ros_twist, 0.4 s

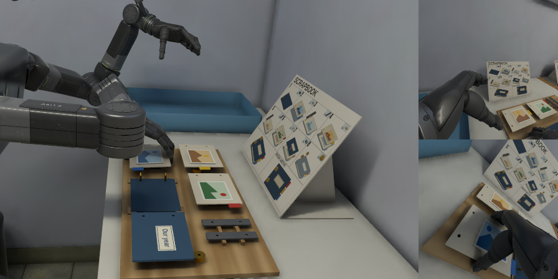R 456 50 28, 2 0 -100, 100 1 2, 96, tips 15 -16 122, 21 109 122, 4 101 125, -13 107 122, -28 107 100. L 547 283 292, 21 -72 -65, -96 -3 -28, 96, tips 15 12 123, 21 -106 124, 4 -106 125, -13 -107 122, -28 -104 102. Base. Camera 405 -1064 521, 18 92 -36, 98 -16 10

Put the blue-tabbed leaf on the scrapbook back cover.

right_twist: {linear: {x: 0.003, y: 0.001, z: 0.010}, angular: {x: 0.00, y: 0.00, z: 0.00}}
right_gripper: {position: 0.096}
right_thumb: {thumb_x: 0.001, thumb_y: -0.027, thumb_z: -0.009}
right_index: {index_x: 0.000, index_y: 0.011, index_z: -0.003}
right_middle: {middle_x: 0.000, middle_y: 0.008, middle_z: -0.001}
right_ring: {ring_x: 0.000, ring_y: 0.007, ring_z: -0.002}
right_little: {little_x: 0.000, little_y: 0.002, little_z: -0.002}
left_twist: {linear: {x: 0.000, y: 0.000, z: 0.000}, angular: {x: 0.00, y: 0.00, z: 0.00}}
left_gripper: {position: 0.096}
left_thumb: {thumb_x: 0.000, thumb_y: 0.000, thumb_z: 0.000}
left_index: {index_x: 0.000, index_y: 0.000, index_z: 0.000}
left_middle: {middle_x: 0.000, middle_y: 0.000, middle_z: 0.000}
left_ring: {ring_x: 0.000, ring_y: 0.000, ring_z: 0.000}
left_little: {little_x: 0.000, little_y: 0.000, little_z: 0.000}
cmd_vel: {linear: {x: 0.000, y: 0.000}, angular: {z: 0.000}}
